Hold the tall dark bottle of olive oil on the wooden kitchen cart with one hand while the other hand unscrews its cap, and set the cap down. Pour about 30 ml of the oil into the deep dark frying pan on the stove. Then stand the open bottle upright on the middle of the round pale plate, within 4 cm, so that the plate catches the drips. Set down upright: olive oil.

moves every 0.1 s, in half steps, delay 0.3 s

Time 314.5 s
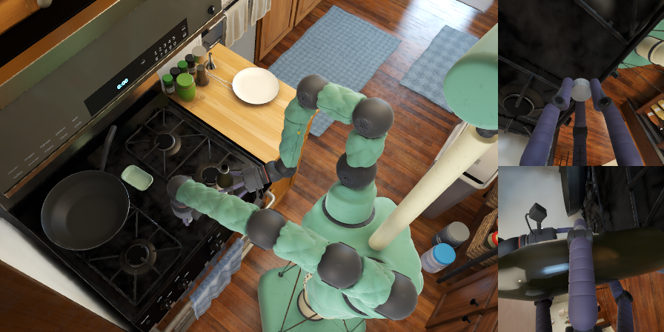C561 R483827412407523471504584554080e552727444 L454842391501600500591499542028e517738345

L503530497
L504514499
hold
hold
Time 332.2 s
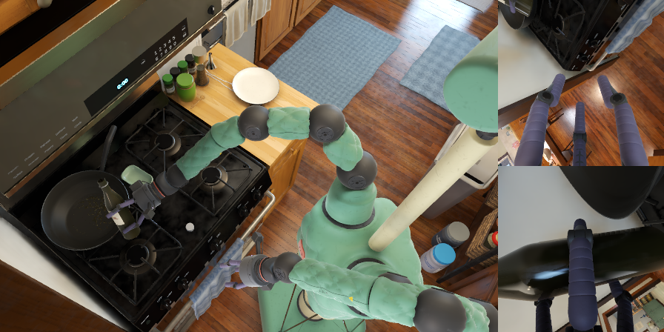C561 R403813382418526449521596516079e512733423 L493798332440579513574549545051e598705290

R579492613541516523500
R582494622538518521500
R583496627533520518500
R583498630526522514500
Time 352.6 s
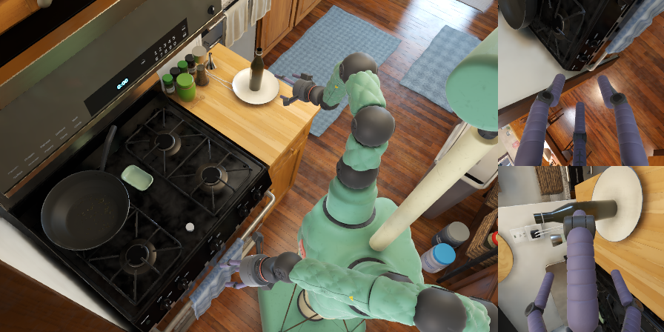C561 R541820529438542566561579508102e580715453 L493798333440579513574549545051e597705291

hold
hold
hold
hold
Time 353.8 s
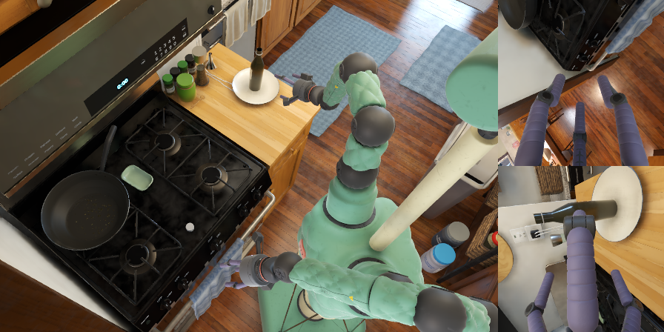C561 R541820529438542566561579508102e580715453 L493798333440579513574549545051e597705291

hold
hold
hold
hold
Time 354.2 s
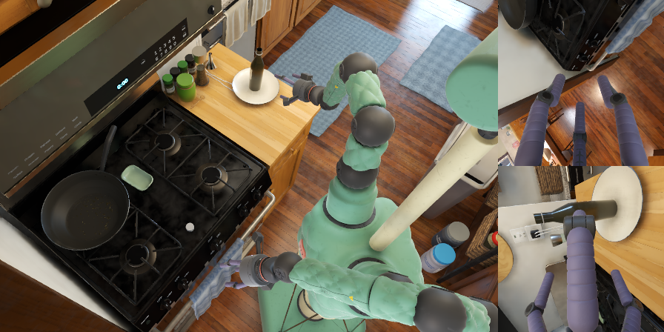C561 R541820529438542566561579508102e580715453 L493798333440579513574549545051e597705291

hold
hold
hold
hold
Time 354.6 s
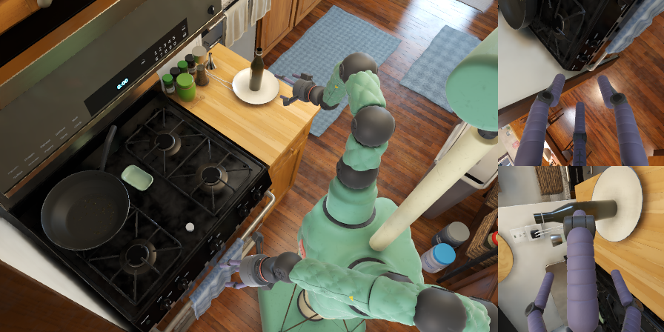C561 R541820529438542566561579508102e580715453 L493798333440579513574549545051e597705291

hold
hold
hold
hold
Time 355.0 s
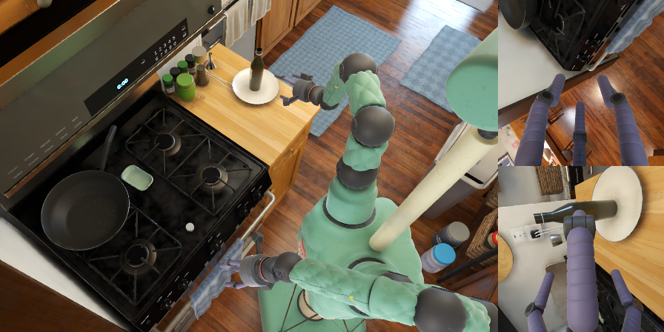C561 R541820529438542566561579508102e580715453 L493798333440579513574549545051e597705291

hold
hold
hold
hold
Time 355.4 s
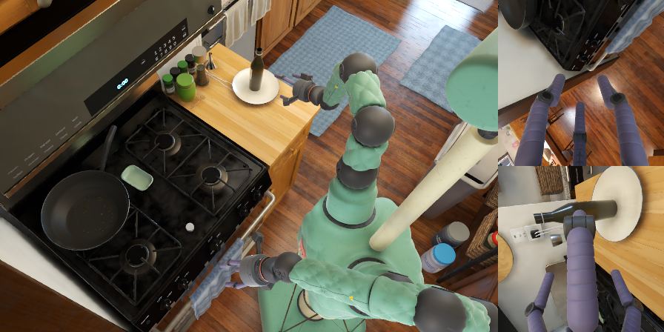C561 R541820529438542566561579508102e580715453 L493798333440579513574549545051e597705291

hold
hold
hold
hold
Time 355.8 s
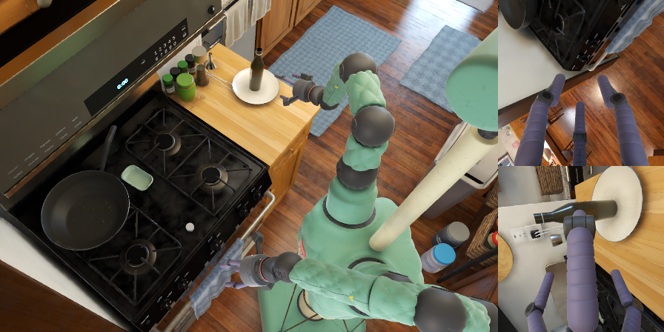C561 R541820529438542566561579508102e580715453 L493798333440579513574549545051e597705291

hold
hold
hold
hold
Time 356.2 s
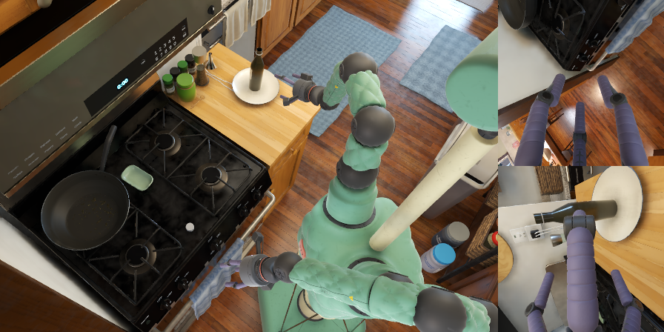C561 R541820529438542566561579508102e580715453 L493798333440579513574549545051e597705291

hold
hold
hold
hold
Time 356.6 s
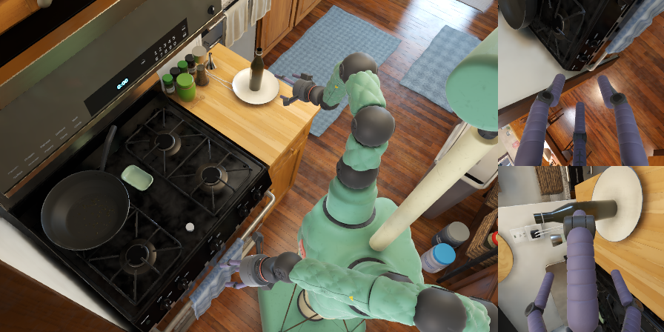C561 R541820529438542566561579508102e580715453 L493798333440579513574549545051e597705291

hold
hold
hold
hold
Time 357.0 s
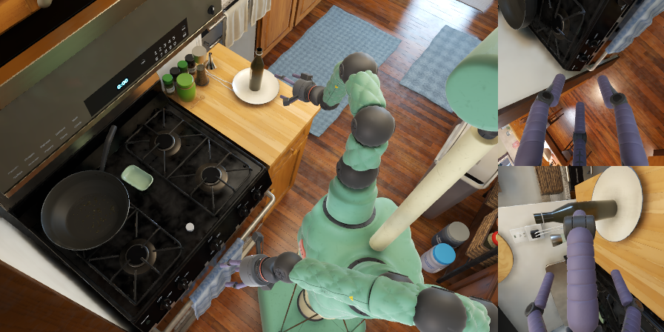C561 R541820529438542566561579508102e580715453 L493798333440579513574549545051e597705291

hold
hold
hold
hold
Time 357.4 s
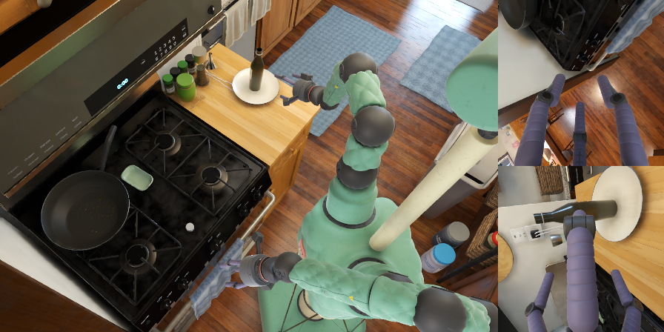C561 R541820529438542566561579508102e580715453 L493798333440579513574549545051e597705291

hold
hold
hold
hold
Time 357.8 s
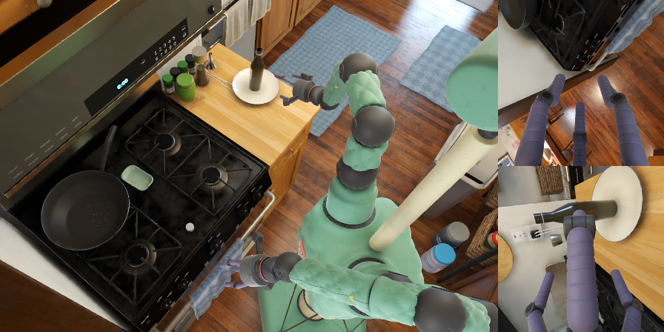C561 R541820529438542566561579508102e580715453 L493798333440579513574549545051e597705291

hold
hold
hold
hold
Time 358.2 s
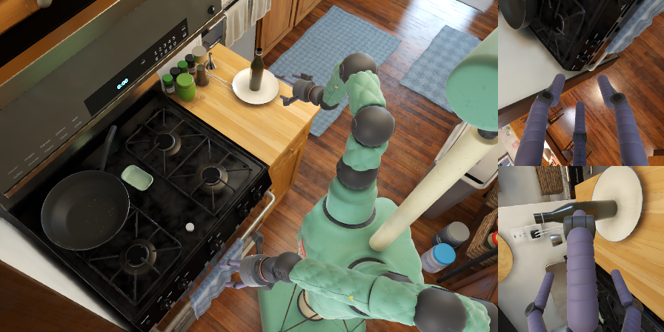C561 R541820529438542566561579508102e580715453 L493798333440579513574549545051e597705291

hold
hold
hold
hold
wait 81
done
